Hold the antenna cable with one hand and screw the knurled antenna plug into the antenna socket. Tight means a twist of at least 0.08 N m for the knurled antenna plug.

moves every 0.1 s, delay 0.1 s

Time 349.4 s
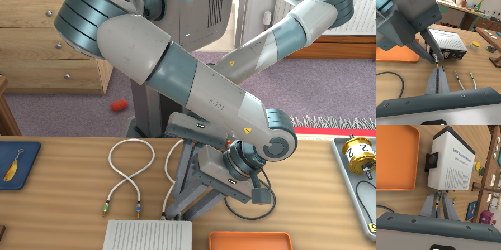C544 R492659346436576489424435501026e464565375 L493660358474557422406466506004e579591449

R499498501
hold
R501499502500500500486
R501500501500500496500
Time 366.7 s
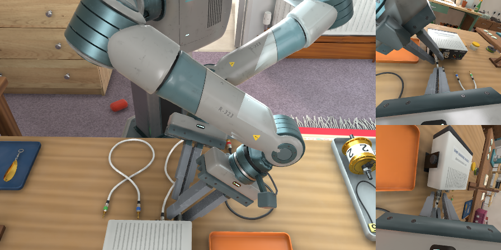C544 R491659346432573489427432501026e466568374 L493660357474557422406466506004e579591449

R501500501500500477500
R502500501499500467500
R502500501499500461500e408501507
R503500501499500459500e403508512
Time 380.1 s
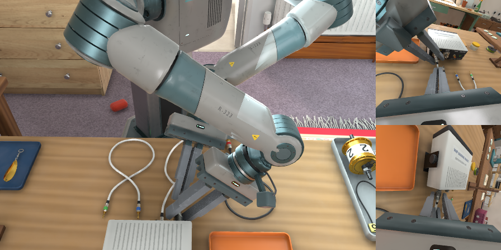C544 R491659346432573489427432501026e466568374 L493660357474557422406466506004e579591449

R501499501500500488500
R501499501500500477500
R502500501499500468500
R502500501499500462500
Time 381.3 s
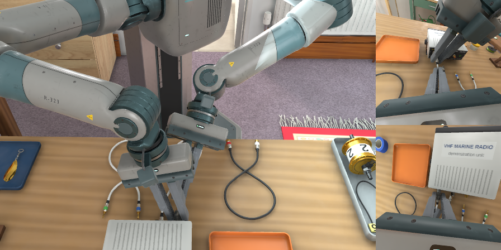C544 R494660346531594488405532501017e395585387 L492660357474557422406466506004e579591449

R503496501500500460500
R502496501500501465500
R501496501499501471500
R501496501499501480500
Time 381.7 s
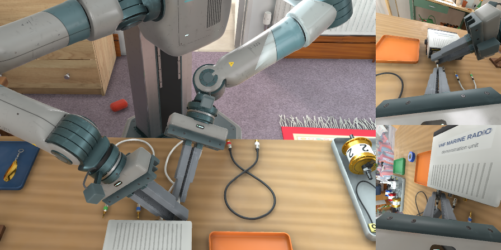C544 R495659346571569488430572500017e376606401 L492660357474557422406466506004e579591449

R500497501499501487500
R500497501
R500497501500500497500
hold
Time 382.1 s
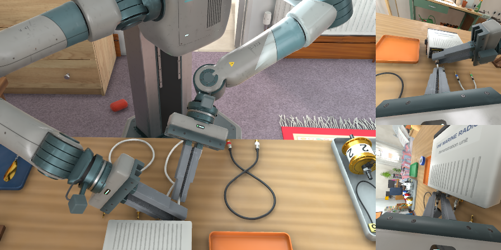C544 R495659346583555487445583500017e372612406 L493660357474557422406466506004e579591449

hold
hold
R500498501499500499515
hold
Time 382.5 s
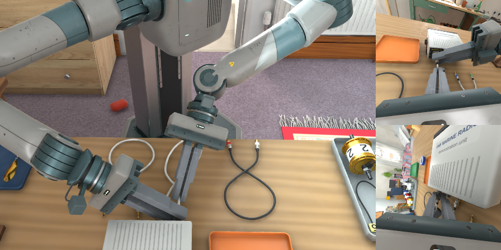C544 R495659346583554487445584501016e372612406 L493660357474557422406466506004e579591449

hold
hold
hold
hold
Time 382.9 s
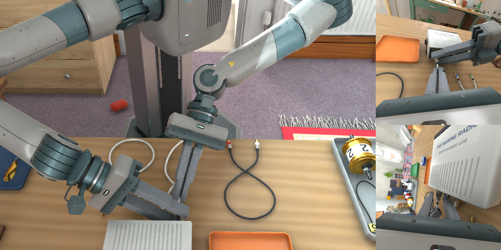C544 R495659346584553487446584500031e371612406 L493660357474557422406466506004e579591449

hold
hold
R501498502
hold
hold
R500498502
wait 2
R500498501 L501499501500500500528
hold
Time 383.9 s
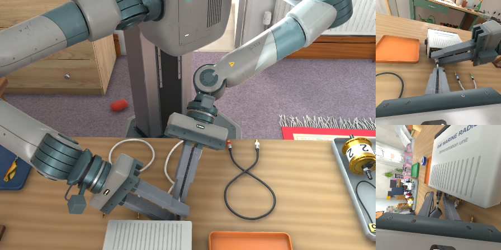C544 R495659346583553487446584500031e371612406 L493660357474557422406466506004e579591449

hold
hold
R497496502 L500496502
R491493503 L500493504
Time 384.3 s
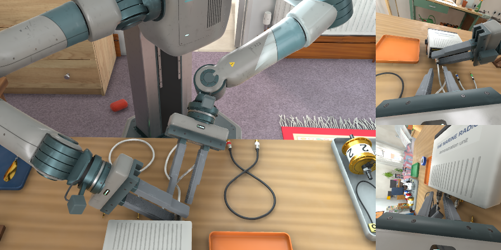C544 R495659346583554487446584500031e371612406 L493660357474557422406466506032e579591449

R485485505500500503500 L502487508
R481477507500500509500 L503480512e507484505
R482472507500500516500 L505473515e509478507
R488473506500500521500 L505470517e508474508
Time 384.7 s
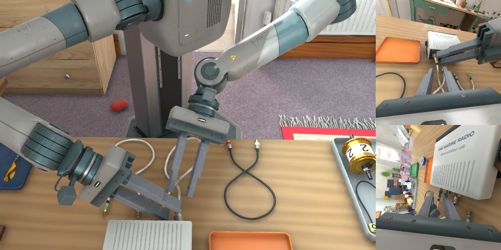C544 R490654347580558487442581500031e369615409 L493655359474557422406466506032e581588450

R493475505501500523500 L505469517e509474509
R497477504501500523500 L506469517e508474509
R498477505500500523500 L506469517e509475510
R498476505500500523500 L505469517e507475510
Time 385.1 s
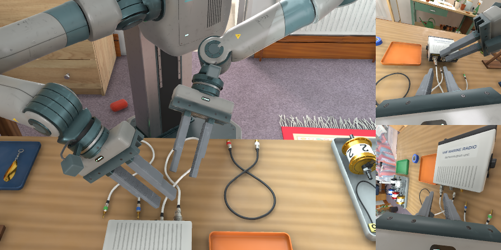C544 R487646349563577488423563501031e373608404 L495645365474557422406466506032e584579453

R498476505500500523500 L505470517e507475511
R497476504500500523500 L505469517e507475512
R498478504500500520500 L505473516e506478511
R498483503500500516500 L504479512e505484508
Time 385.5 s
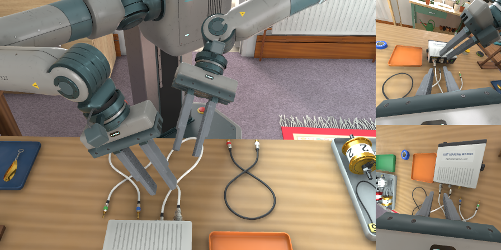C544 R486638350540591488409541501031e383594395 L497635370474557422406466506032e587571457

R499488503500501510500 L501487508e502491504
Le501496502
hold
R500499501
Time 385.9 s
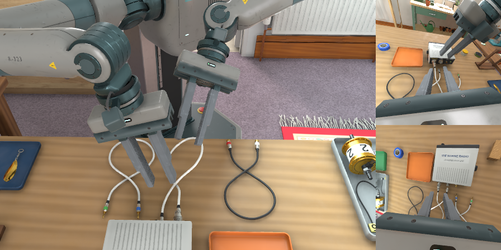C544 R486634351529595487405530501031e389586391 L498631373474557422406466506032e588566460

hold
hold
hold
hold
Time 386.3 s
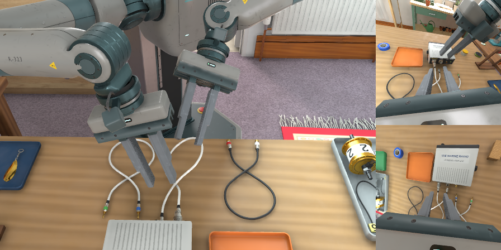C544 R486634350529595488405530501031e389586391 L498631373474557422406466506032e588566460

hold
hold
hold
hold
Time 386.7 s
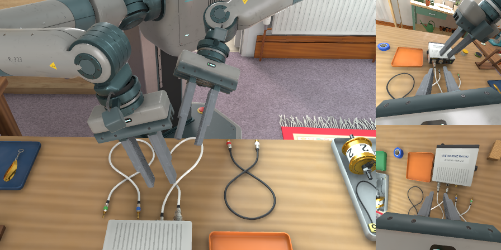C544 R486634350529595488405530501031e389586391 L498631373474557422406466506032e588566460

done
